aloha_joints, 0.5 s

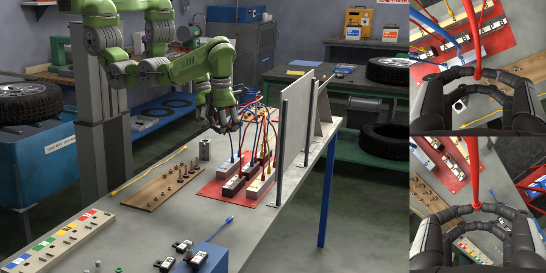R joints 14 46 43 26 67 -152 87, 655 -326 280, 3 6 -100, 81 -58 -1, 9, tips 17 -13 130, 18 12 131, -18 4 130, -18 -6 129. L joints -34 -29 93 49 33 -114 137, 484 -53 188, 33 -14 -93, -40 -92 0, 8, tips 17 12 130, 18 -12 129, -18 -5 131, -18 5 130. Torso joints 797. Base. Camera 1195 -1487 720, -43 84 -34, 89 46 1
[-0.593, -0.498, 1.629, 0.860, 0.582, -1.982, 2.389, 0.06, 0.017, 0.012, 0.130, 0.018, -0.012, 0.129, -0.018, -0.005, 0.131, -0.018, 0.005, 0.130, 0.245, 0.805, 0.756, 0.450, 1.172, -2.648, 1.512, 0.07, 0.017, -0.013, 0.130, 0.018, 0.012, 0.131, -0.018, 0.004, 0.130, -0.018, -0.006, 0.129, 0.797, 0.000, 0.000, 0.000]

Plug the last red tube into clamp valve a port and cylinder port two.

[-0.618, -0.485, 1.618, 0.855, 0.559, -1.959, 2.413, 0.00, 0.019, -0.007, 0.116, 0.019, 0.016, 0.108, -0.018, 0.023, 0.106, -0.018, -0.022, 0.107, 0.253, 0.853, 0.699, 0.454, 1.147, -2.623, 1.482, 0.00, 0.018, -0.003, 0.125, 0.018, -0.005, 0.119, -0.018, -0.011, 0.120, -0.018, 0.009, 0.120, 0.797, 0.000, 0.000, 0.000]
